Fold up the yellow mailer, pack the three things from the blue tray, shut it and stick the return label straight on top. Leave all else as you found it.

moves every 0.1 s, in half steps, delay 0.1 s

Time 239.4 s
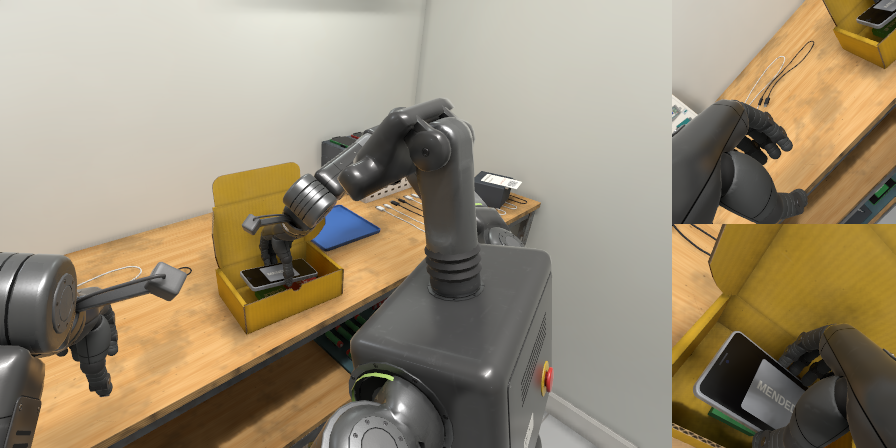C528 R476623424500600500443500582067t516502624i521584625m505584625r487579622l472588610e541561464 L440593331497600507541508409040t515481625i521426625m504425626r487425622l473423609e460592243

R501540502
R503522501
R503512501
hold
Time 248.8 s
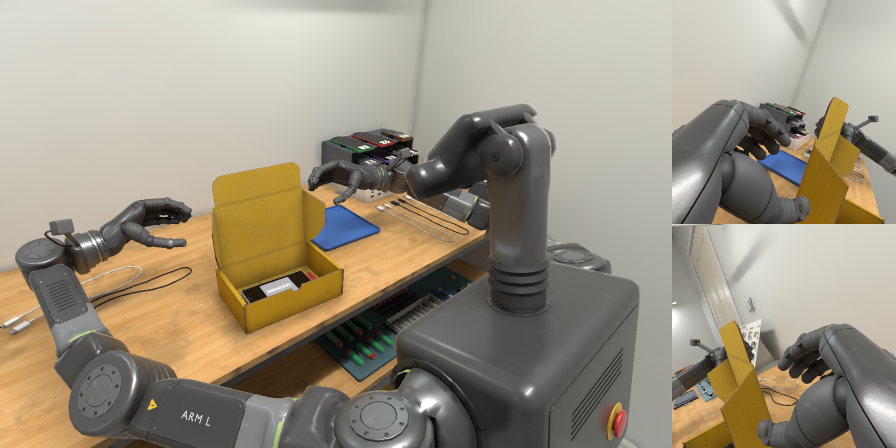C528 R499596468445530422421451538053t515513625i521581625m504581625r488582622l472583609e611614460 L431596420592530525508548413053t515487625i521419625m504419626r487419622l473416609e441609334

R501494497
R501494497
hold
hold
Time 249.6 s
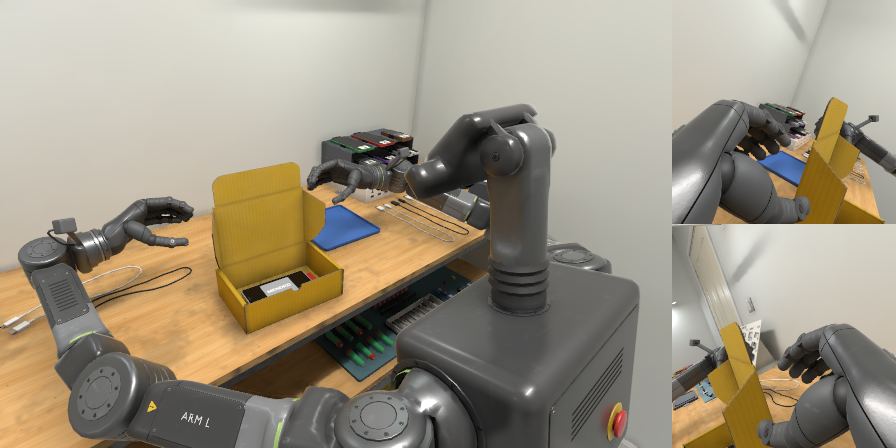C528 R498595466445530422421451538053t515513625i521581625m504581625r488582622l472583609e610614460 L433595421592530525508549413053t515487625i521419625m504419626r487419622l473416609e441609334

R459496457e465528495 L554498522e509538504
R467498459e469526495 L551498517e506532499
R475496464e475522493 L544496512
R484498472e482514497 L532496507
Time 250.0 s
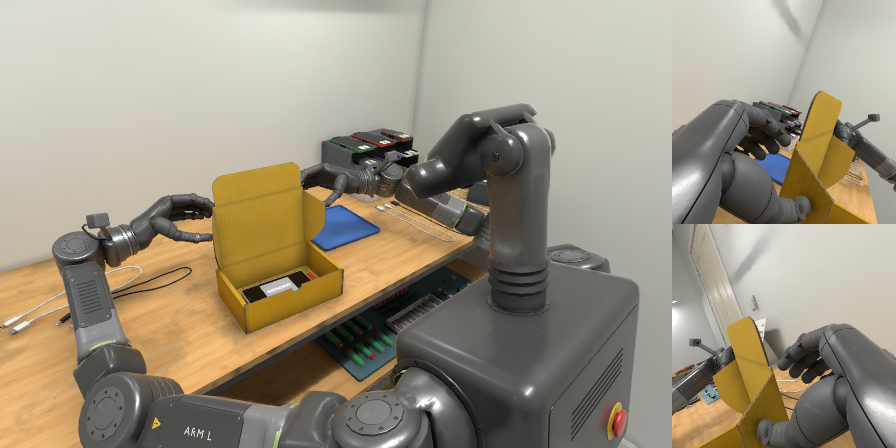C528 R490595458445530422421451537054t515513625i521581625m504581625r488582622l472583609e604618460 L443595425592530525508549413053t514488625i521419625m504419626r487419622l473416609e443617333

R490496478503500501500e489508497 L524496502504500502500
R503498477512500509500e501512497 L522498490512500509500t501499500
R515500470523500517500 L523500475523500517500
R522504466530502520500t500501500 L524502465530500520500
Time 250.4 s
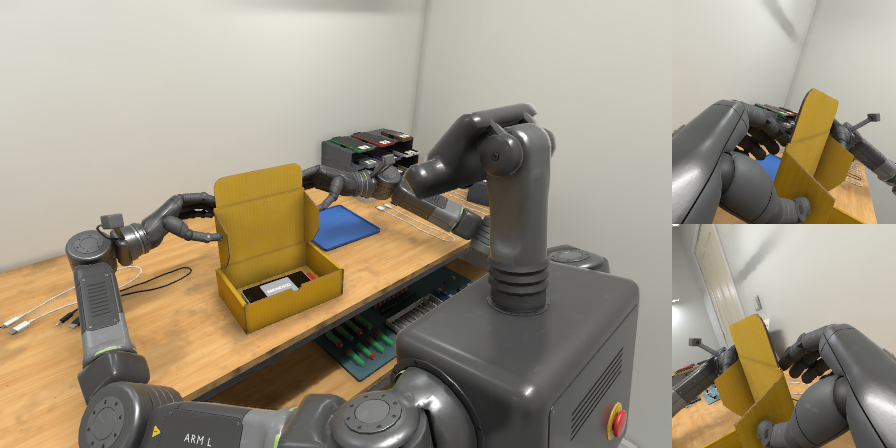C528 R489595454444532424423447535054t515512625i521581625m504581625r488582622l472583609e602621459 L447595425591532527506553415053t514488625i521419625m504419626r487419622l473416609e443619332

R524504465531502521500 L524504465531500521500
R524506465531500521500 L525508467531500521500
R523510468532498523500 L523510468531500521500
R521512469532500523500 L523514468533500520500
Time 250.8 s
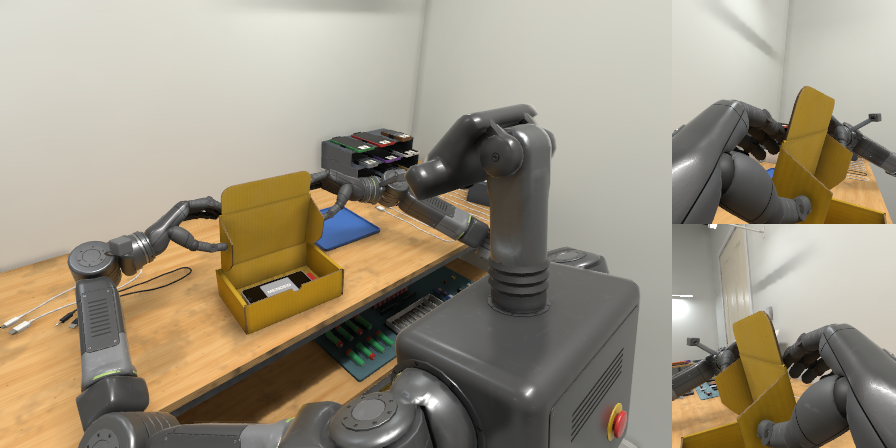C528 R493597448438538431431431523054t515513625i521582625m504581625r488582622l472583609e607626457 L451597419586538534498569428053t515487625i521419625m504419626r487419622l473416609e443625326

R521516469532500523500i501499500 L523514468534500522500
R521518469531500521500 L522518471531500521500e508526477
R520520470531498521500 L521518472531500521500i500502500
R518522471531498521500t501501499i500498500 L519522473531502521500t500500499
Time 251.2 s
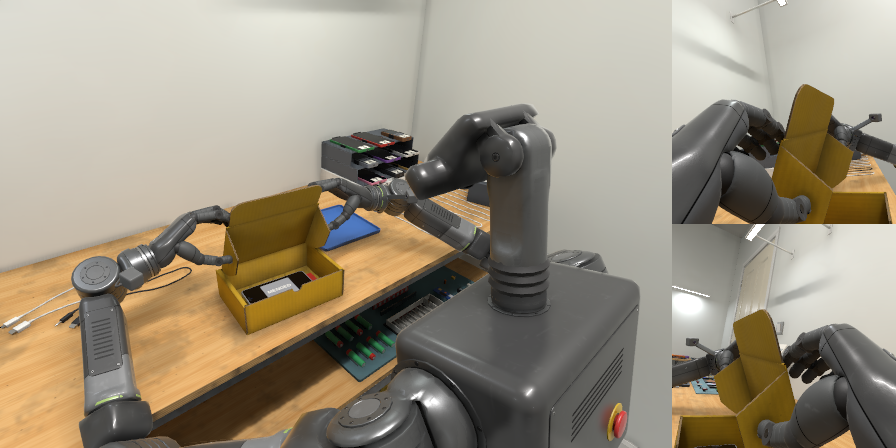C528 R496600443432542440443418507054t515513625i521582625m504581625r488582622l472583609e610632454 L455600414580542543487582444054t515487625i521418625m504419626r487419622l473416609e445631321

R519524473531500521500e511532482 L519524473531502521500
R517526474531500521500e511532482 L518526476531500521500i500502500
R517526477531500521500i500497500e507532480 L518526476531500521500
R515528478531498521500e502536476 L516528479531500521500
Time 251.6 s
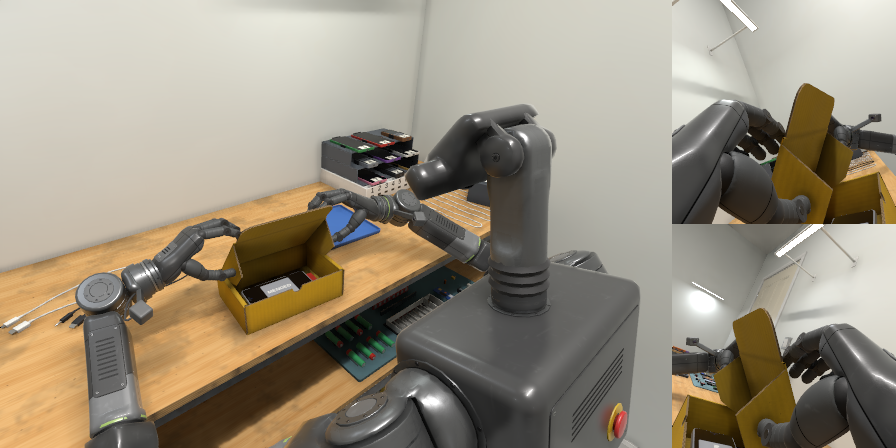C528 R500605438426544449455411489053t516513624i521582625m504581625r488582622l472583609e612638451 L458605410574544552475589462053t515487624i521418625m504419626r487419622l473416609e447637317

R514526480528500521500e502532476 L515528482530502520500i500502500
R510520485520500514500t499499501 L511520487520502514500t499499501
Li500502500
L502500499501500502500i500502500
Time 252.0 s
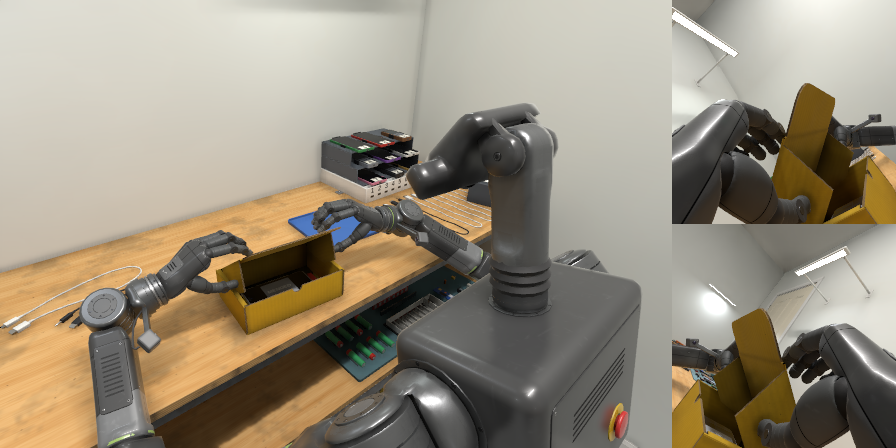C528 R501610436421543456465410475053t515513624i521581625m504581625r488582622l472583609e613644447 L460610407569543559464590477053t515487624i521419625m504419626r487419622l473416609e450642315

hold
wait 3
R500500500t500501500
Lt499500500
R500500500
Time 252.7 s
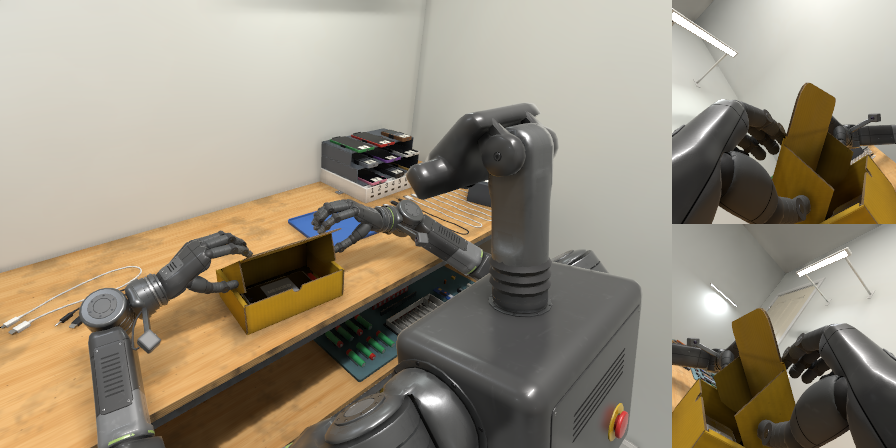C528 R501610436421543456465410475053t515513625i521580625m504581625r488582622l472583609e613645447 L460610407569543559464590476053t515487625i521419626m504419626r487419622l473416609e450642315

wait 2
Ri499499501 L482492485499500498500
L464482474494496497500t500503500i500499500m500497500r500497500l499498500
L469466479487486498500t500509500i500492500m500492500r500492500l500493499
Ri500499500 L492452493479474500500t501513500i500486500m500487500r500487500l500489498
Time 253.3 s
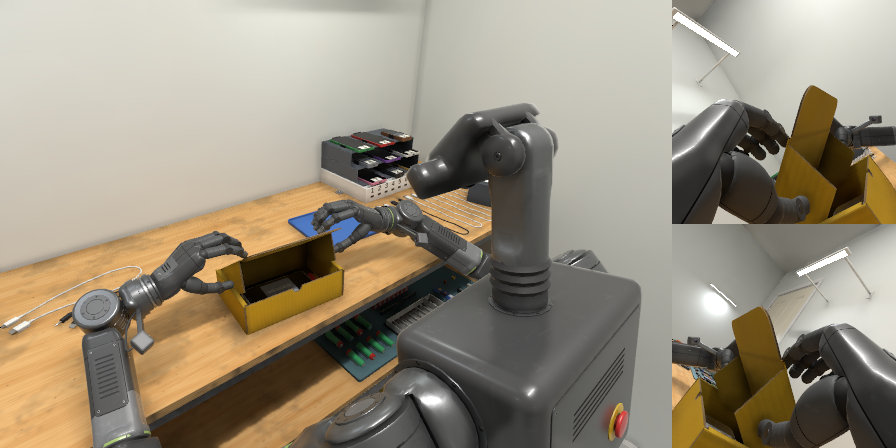C528 R501610436421543456465410475053t515513625i520581626m504581625r488582622l472583609e613645446 L457609405569543558465590475053t514487625i521420626m504419626r487418622l473416609e449641314

Ri501499499 L511446507476468502500
L516444512474466503500e474450450
L517448513474466503500l500498499
L517448513474464503500
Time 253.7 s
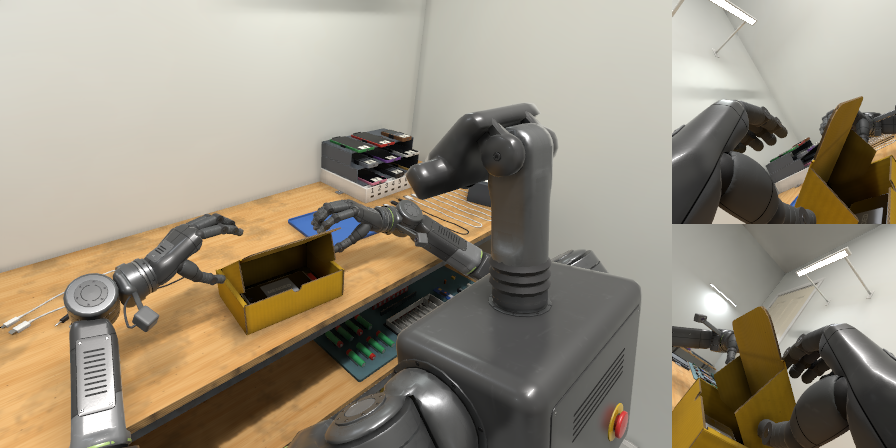C528 R501610436421543456465410475053t515513625i521581625m504581625r488582622l472583609e613645446 L456600406557553563471585455078t515500625i521406626m504406626r487406622l473405607e445634305

L522450515474464503500
Rt500499499 L525452516474464503500
L528456516474466503500
L529456518474464503500l500501500
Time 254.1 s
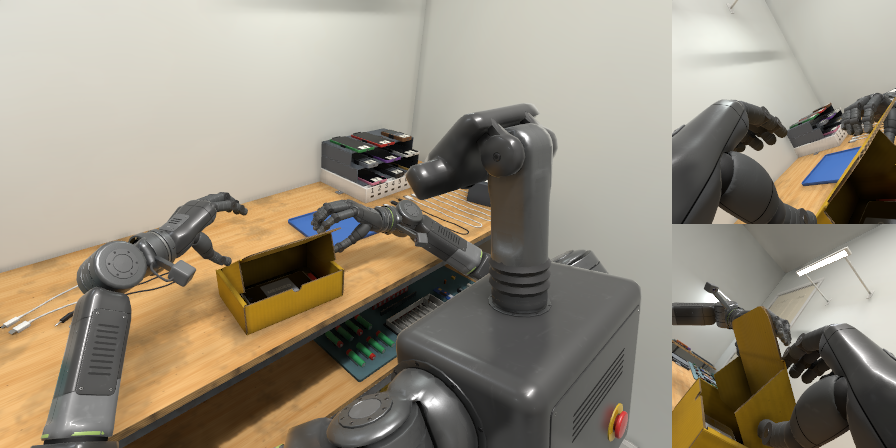C528 R501610436421543456465410475053t515513624i521581625m504581625r488582622l472583609e613645447 L459592409541565564482574436079t515501625i521406626m504406626r487405622l473404606e440620299

L532460519476464502500
Rt500500501 L534464519476464502500
L535470521476466502500l499499500
L536472523474464503500
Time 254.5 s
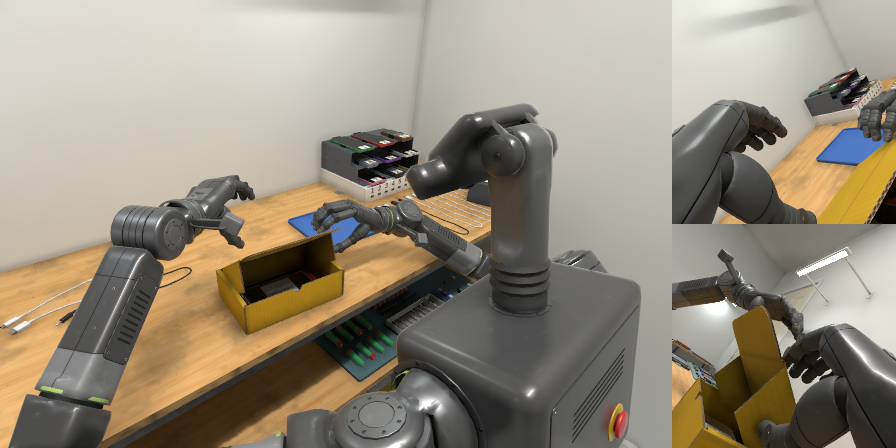C528 R501610436421543456465410475054t515512624i521581625m504581625r488582622l472583609e613645447 L463586412527575560495564423079t515501625i521406626m504406626r487405622l473405606e437606300

Rt500501500 L539478524474464503500
L542482524474464503500l500501501
L542488524476464502500
L543494526474464503500
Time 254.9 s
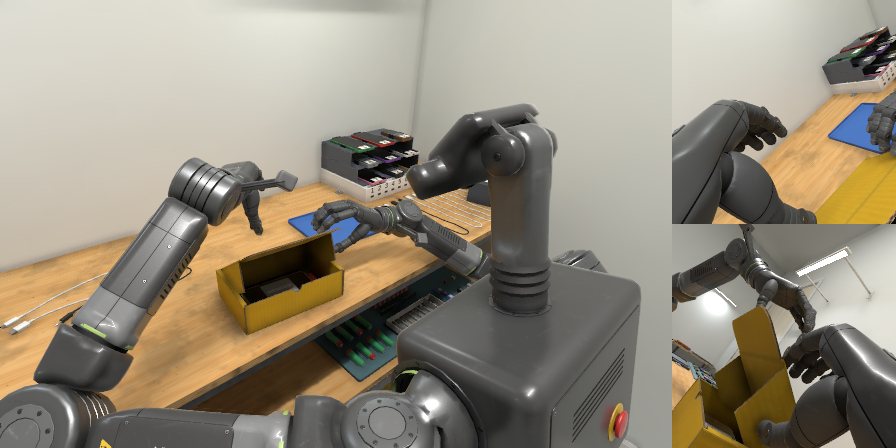C528 R501610436421543456465410475053t515513624i521581625m504581625r488582622l472583609e613645447 L470582416511586550514548414079t515501625i521406626m504406626r487405622l472404606e437594313

L542502524474464503500
L543508526474466503500l500499499
L540514525474466503500
L540518525474466503500e543442582
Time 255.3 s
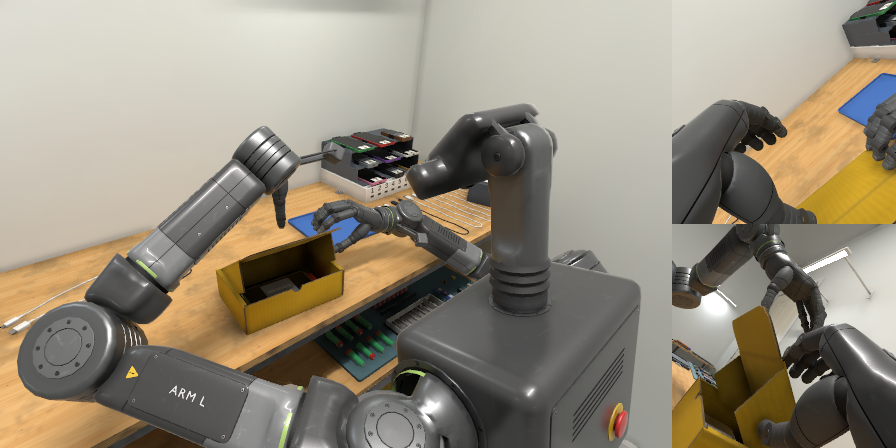C528 R501610436421543456465410475053t515513624i521581625m504581625r488582622l472583609e613645447 L478582421499593536534534412079t515501625i521406626m504406626r487405622l472406607e440583329

L537522525474466503500
R504496500i501498500 L535526521476466502500
R518492511499498498500 L535536505483478503500
R531488521497500495500t500497500i501501500m500503500r500502500l500502500 L533542490
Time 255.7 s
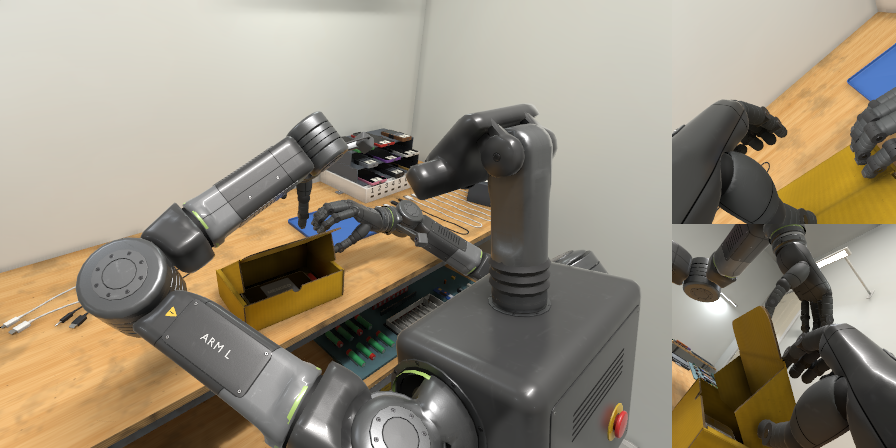C528 R501610436421543456465410475053t515513624i521581625m504581625r488582622l472583609e613645447 L484587425491598518553520418079t515501625i521406626m504406626r487405622l473408608e449573344

R526486533500506484500t500491500i500508500m500508500r500508500l500508499 L524536482501496502500e499506503
R513486539503514473500t500489500i500512500m500511500r500511500l500510499 L516524484504496502500e500494496
R500486544508520465500i499509500 L510516490504494502500e501486495
R493490543508522465500 L508514491504494502500t500501500e501486495
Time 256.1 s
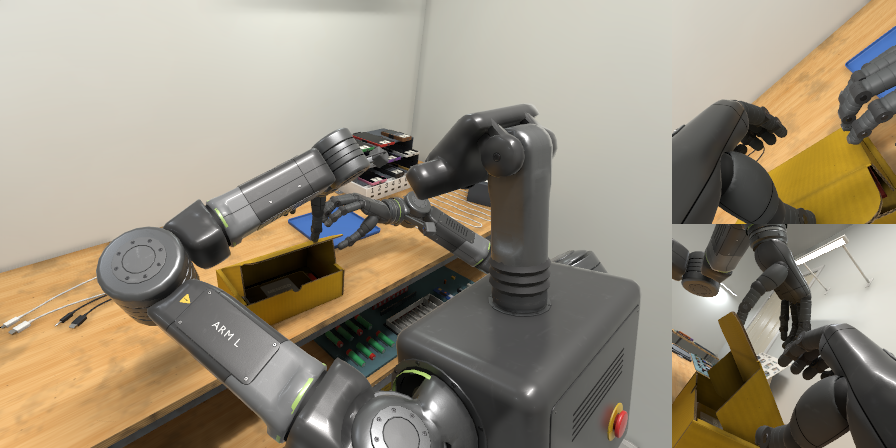C528 R506608442424550458456413476068t515505624i522588626m504589625r488589622l472591608e618639450 L489594424489598515558519421079t515500625i521406626m504406626r487405622l473408608e450573347

R489494541508522465500 L508516491504494502500t500502500
R485492539508520465500 L508512491506494503500
R482496533510522464500 L510514490505494504500
R477500527510522464500e482430524 L508516491505494504500t501502499e506490503
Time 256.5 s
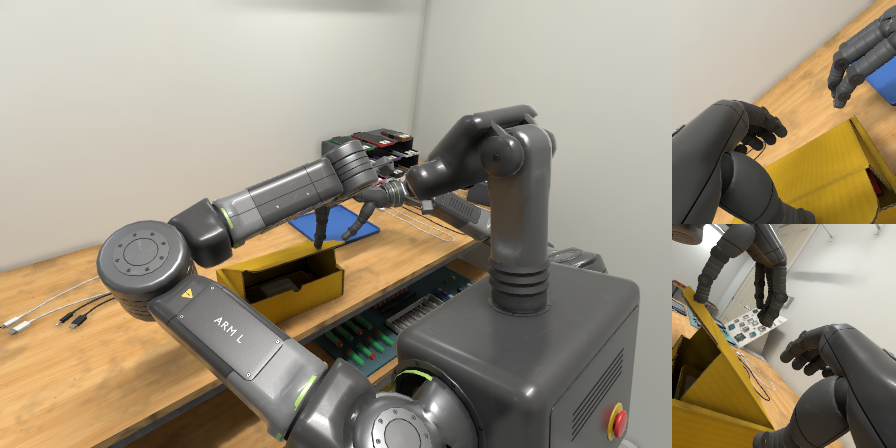C528 R505608450431566470437425479076t515502624i521592625m504593625r488593622l472594608e620624456 L490596423486598517560522423079t514500625i521406626m504406626r487405622l473408608e451571347

R471504521510522464500e473434520 L508514491505494504500e507482500
R468504516508520465500 L508514491506492503500e506482499
R465508511508520465500 L510514490506492503500t502502500e509482504
R464512505510522464500 L508514491505494504500t502502500e509484504
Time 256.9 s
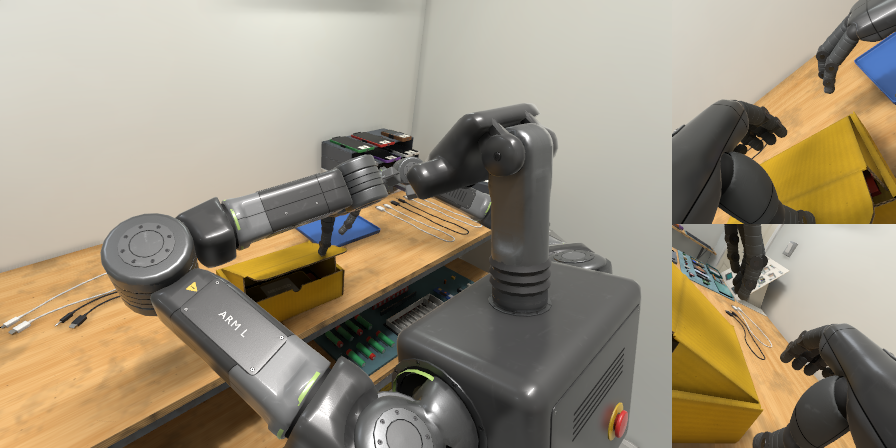C528 R500610457448584484417446487076t515501624i521592625m504593625r488593622l472594608e615612460 L492600421483596520563526427079t514500624i521406626m504406626r487405622l473408608e452568347

R461514500510522464500e466468508 L508514491505494504500e509484504
R459510493510522464500e431456508 L508512491505494504500e512482505
R458516487510520464500 L510516490505494504500t501501500e512482505
R458512487508520465500 L508514491505494504500e513484506
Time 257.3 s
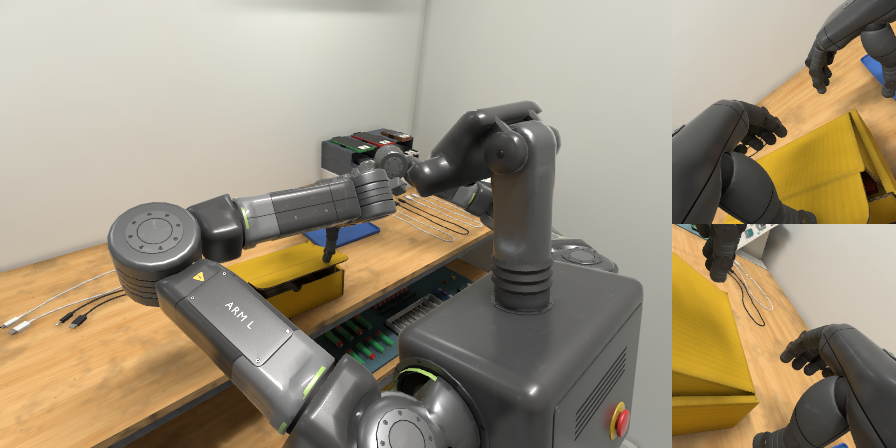C528 R493613458467594495406467497076t515501624i521592625m504593625r488593622l472594608e605603462 L494603420479595522566530431080t515501624i521406626m504406626r487405622l473408608e454565348

R472506488506514478500 Le508488502
R489500493
hold
L503500498t500501500
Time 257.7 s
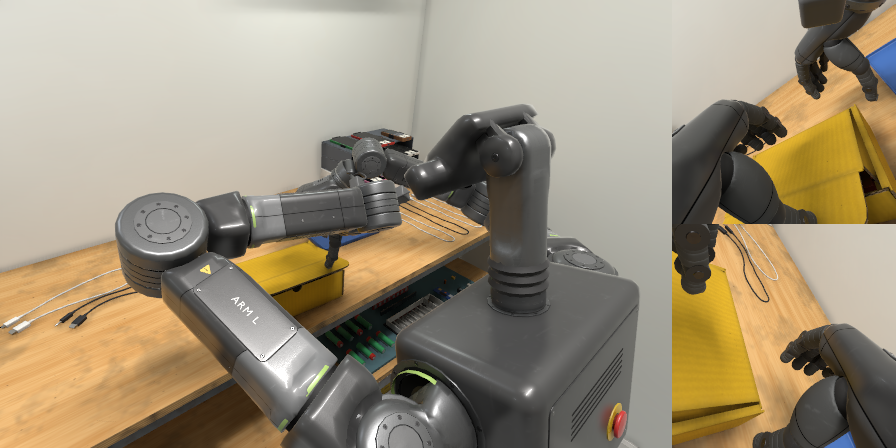C528 R488615457483598501402483505076t515501624i521592625m504593625r488593622l472594608e594598462 L494605419477594524567533433080t516501624i521406626m504406626r487405622l473408608e456562348

hold
R500514496 L503514494504500502500e505494501
R500544493 L508538486510500510500t500501500e511488507
R503568485 L512560481517500518500e521486520
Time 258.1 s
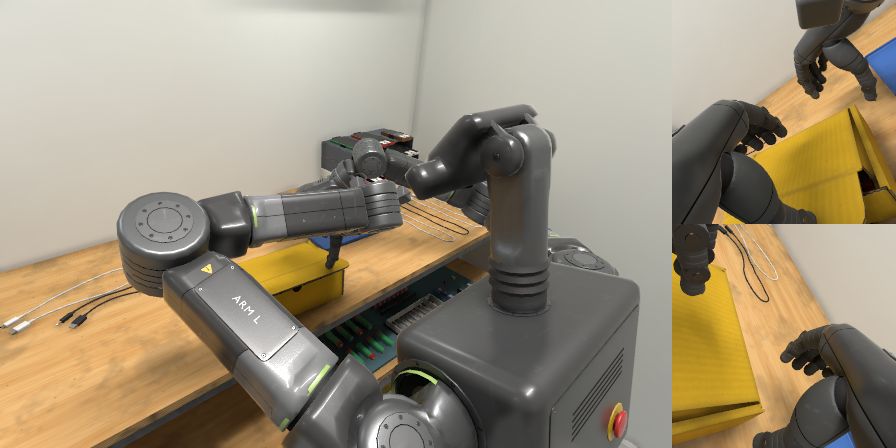C528 R488616456482598501402482505076t515501624i521592625m504593625r488593622l472594608e594598462 L495605419477594524567533433080t516501624i521406626m504406626r487405622l473408608e456562348

R506574474 L513566483519500521500e533492537
R506556471 L511564487521500520500t499500500e537496544
L509558488521500520500
L507556489517500518500
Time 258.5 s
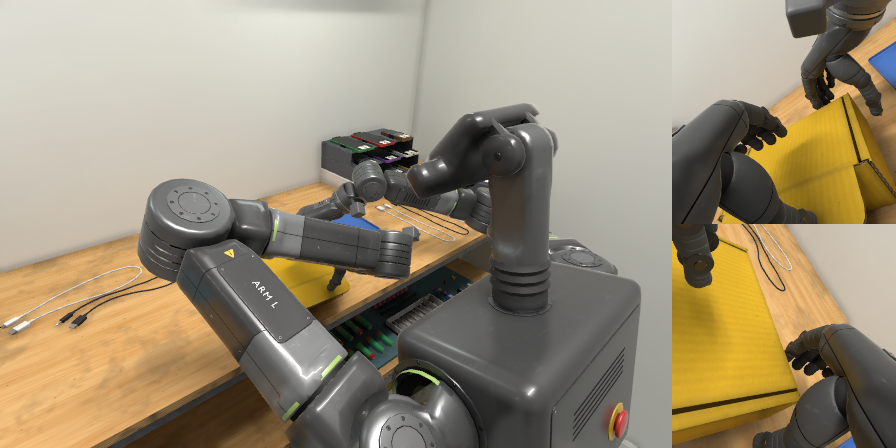C528 R489629453482598501402482505076t515501624i521592625m504593625r488593622l472594608e597604462 L497617417466587535562549438080t516501624i521406626m504406626r487405622l473408608e462560354

R499498498 L503556494514500517500t499501500
L501544497511500512500
hold
Lt501498500m500501500
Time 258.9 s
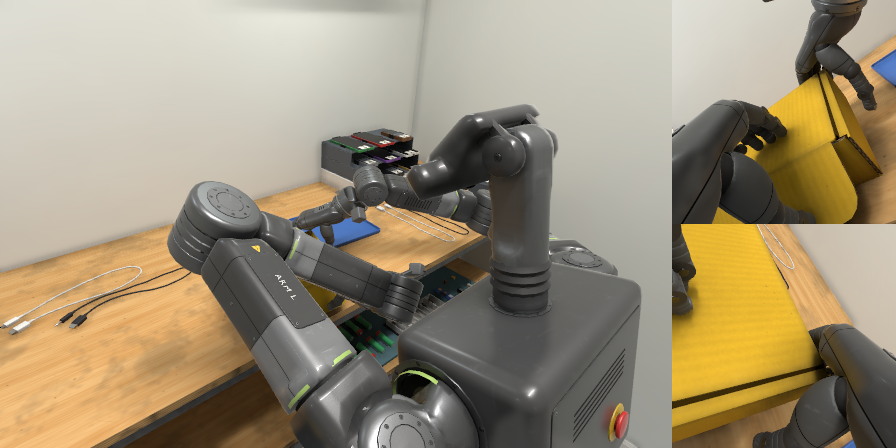C528 R489630452482598501402482505076t515501624i521593625m504593625r488593622l472594608e597605462 L498626416457579544556561444083t514502624i521405625m504402625r487405622l473408608e467565363

L496510500t501493501i500505501m500503500
Lt502486501i500509501m500506500
Lt502484501i500511501m500507500r500504500l499499500
Ri501498500 Lt501487500i500510501l499500500
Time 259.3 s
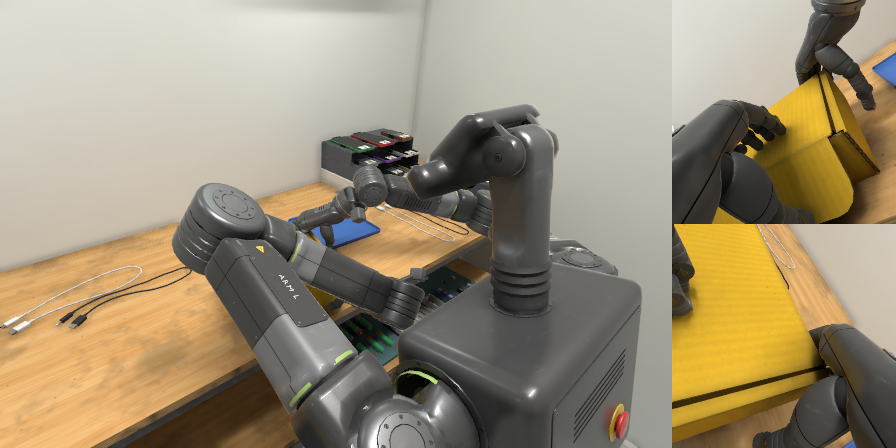C528 R489630452482598501402482505076t515501624i521593625m504593625r488593622l472594608e597605462 L498626415457578545555562445081t514498625i521403625m504401625r487405622l473408608e467565364

Lt501492501i500507501m500505501
R500498496501500497500 Lt501496501i500505501m500503501
R498504497500500493500 Lt501498501i500504501r500501500
R496510500500500488500 Lt501500500i500503500m500502500
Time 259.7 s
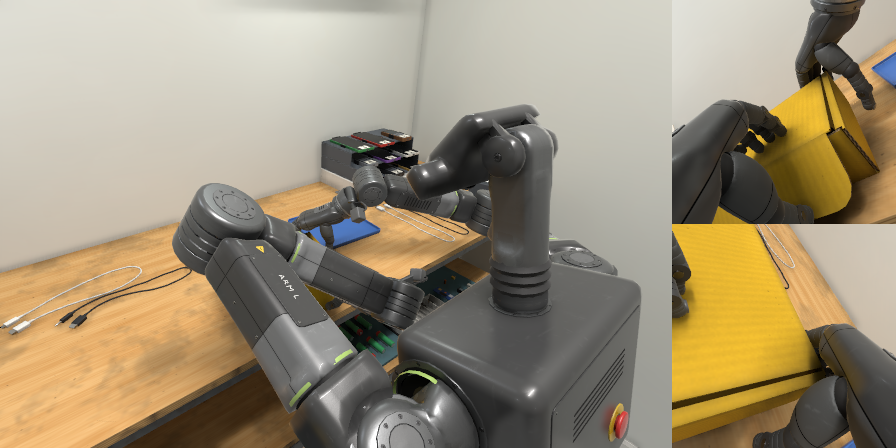C528 R489630452483599501402483505076t515501624i521593625m504593625r488593622l472594608e597605462 L498626416457578545555562445077t514495625i521405625m504402625r487409622l472408608e467566364

R496514500500500484500 Lt501498500i500505501m500503500
R495516499499500482500 Lt501494500i500507501m500504500r500496500l500497499
R495516499501498481500i501497501 Lt501497500r500501500l500499500
R496516498501498481500 Lt500499500i500505500r500503500l500503501
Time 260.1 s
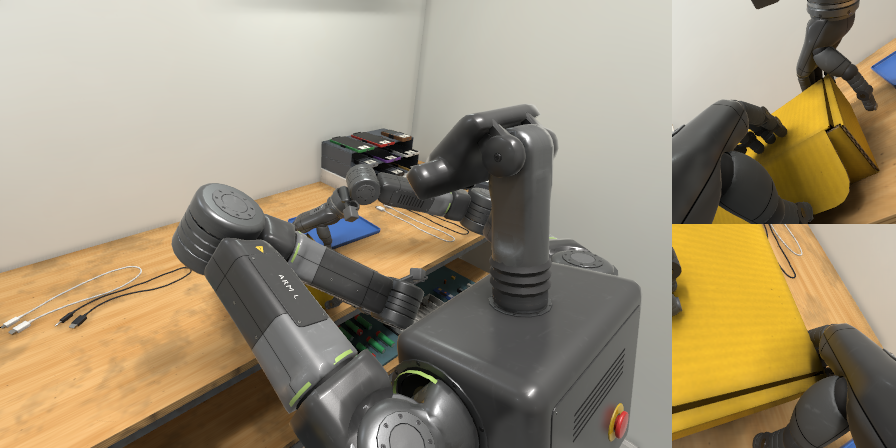C528 R489632453492600500401492506076t515501624i521593625m504593625r488593622l472594608e592604462 L498627416457578545555562444071t515492625i521406626m504405625r487409622l472407608e467566364

Lt500502500r500505500l500505502
R499506491 L497504499t500504500i500502500
Lt500505500
Lt500506500i500501500
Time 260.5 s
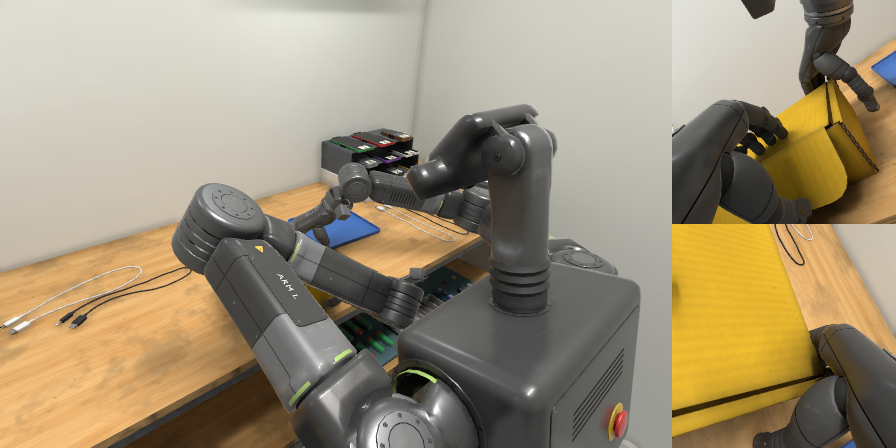C528 R488634454499600499400499507076t515501624i521592626m504593625r488593622l472594608e589603461 L498627416457579544555562444066t515489625i521409626m504407625r487412622l472410609e467566364

hold
Lt501506500
Ri502498500 Li500501500
L496502500t501505500i499500500m500499500r500499500l500499500
L495498503t501508500i500498500m500498500r500495500l500496498
L493496504t501510500i500496500m500496500r500491500l500492497
Lt501510499i500495500r500491500
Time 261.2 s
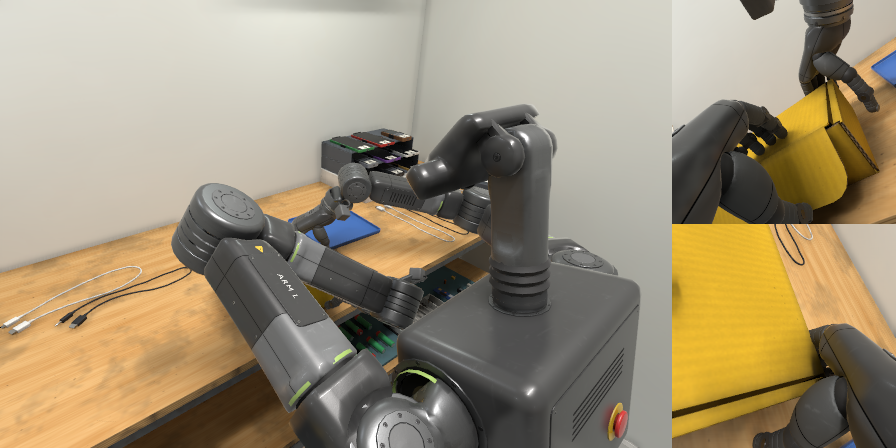C528 R488634454499600499400499507076t515501624i521592625m504593625r488593622l472594608e589603461 L498626416457579544555562444072t514494625i521407625m504406625r487411622l472410609e467565363

Lt501507499l499493497
Lt501502500l500497499
R501496497 Lt500501500
Ri500501500 Lt500499500
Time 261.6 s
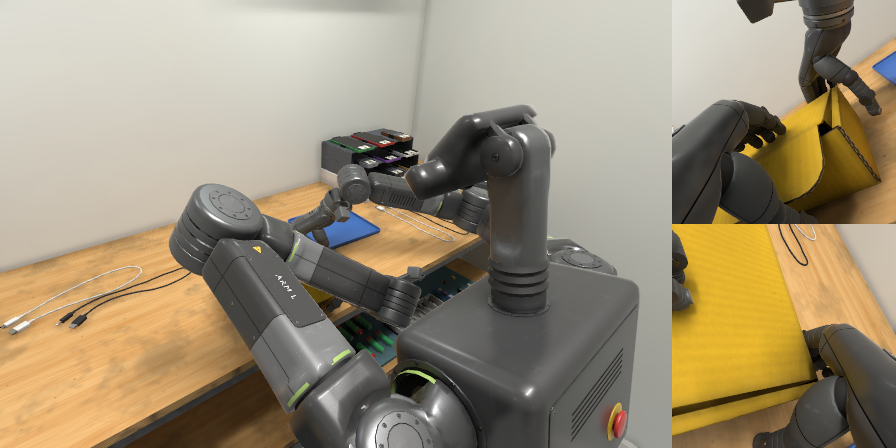C528 R488635453500600499400500506075t515501624i522591626m504593625r488593622l472594608e589603461 L497626416457579544555562444087t515505624i521402625m504403625r487402622l472403606e467565363

Ri499501500
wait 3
Ri500501500
L500500496
hold
hold
R501496497501500502500
R498482497502498515500 Li500501500
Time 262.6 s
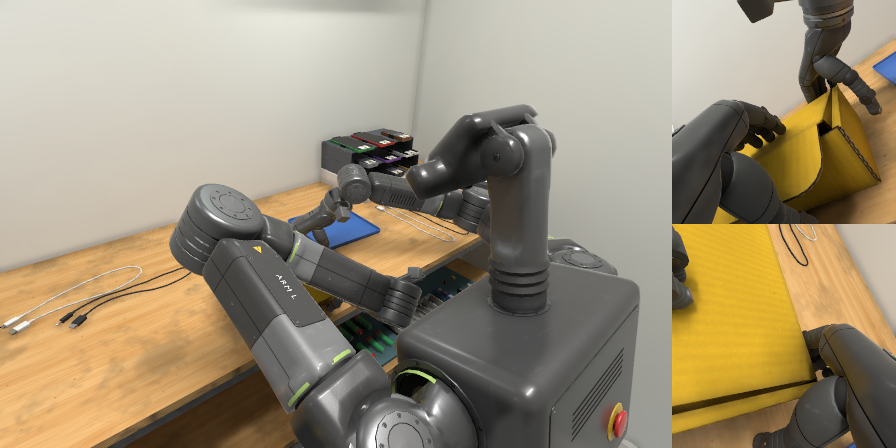C528 R488634453500600500400500505076t515501624i521593625m504593625r488593622l472594608e589603461 L497626416457578544555562444087t515504624i521402625m504402625r487402622l472402606e467565363

R496468498503496529500
R499470491500498528500 L497498495500498500500m500501500e502498499
R505484488499498519500 L494496494500496500500e501494497
R502492487 L490484499499496498500
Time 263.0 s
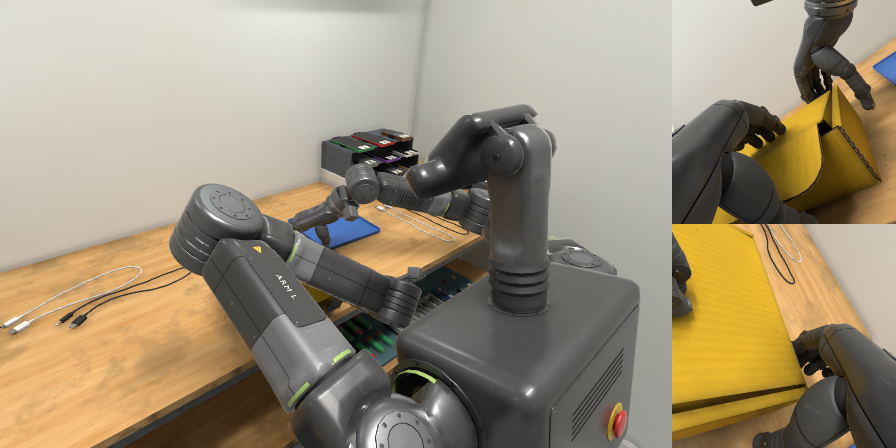C528 R488630453486599501401486504076t515501624i521593625m504593625r488593622l472594608e593604462 L497626416456578544555562445087t515504624i521402625m504402625r487402622l472402606e467565363

L490472506495498496500m500501500
R500498496 L488462511493500492500m500501500
L486460515490500490500
Ri500499500 L481462520489500488500
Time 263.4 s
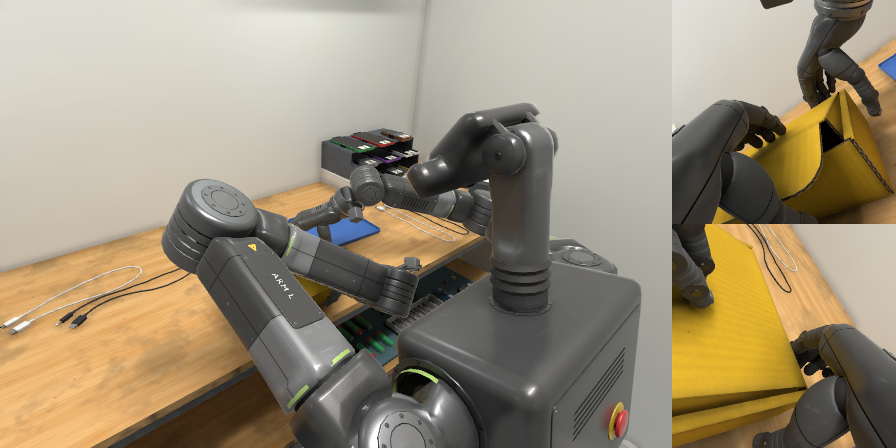C528 R488630451483598500402483504076t515501624i521593625m504593625r488593622l472594608e595605462 L495623417458581541558559444087t515505624i521403625m504403625r487402622l472402606e465562360

L477468527489500488500t500498501e478484462
Ri501497500 L472474532488500486500m500499500e477490465
L468478537486500483500t500496501e479496468
R500498493i503494501 L466484538482500480500t500493501m500502500
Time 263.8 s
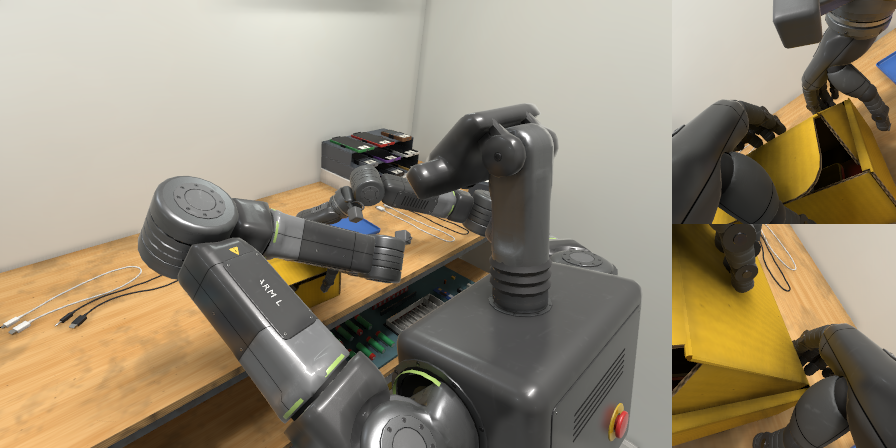C528 R488630452483599500402483504078t515501624i519596624m504593625r488593622l472594608e595605462 L492616421464587535562550439092t514508623i521402625m504401625r487401622l472402606e461559352

L466494538480498477500t501492502m500503501r500502500
R500498493501498502500i503493501 L468506532477498476500t501492502m500505501r500504501
Ri503492502 L472514528477498476500i500503501
Ri504492502 L479518516484498479500t501490502m500507501r500506501
